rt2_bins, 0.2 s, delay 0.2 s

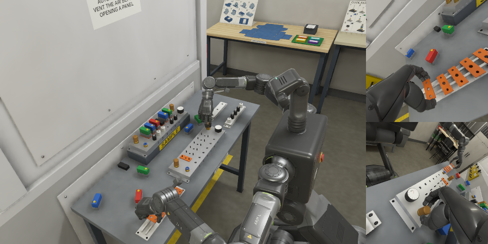R 503 -167 68, 0 0 -100, -35 93 0, 25, tips 15 27 124, 24 66 125, 6 67 126, -10 41 66, -21 40 59. L 431 457 43, 0 -1 -100, -100 -1 0, 54, tips 15 -12 124, 24 -80 125, 6 -81 125, -10 -43 56, -22 -42 50. Base. Camera -56 893 970, 46 -66 -60, -84 -53 -6

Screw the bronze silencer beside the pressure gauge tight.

0 128 128 128 128 128 129 250 129 142 123 127 121 126 128 122 126 128 128 126 128 128 126 128 128 128 128 128 128 153 128 128 128 128 128 128 128 128 128 128 128 128 128 128 128 128 128 128
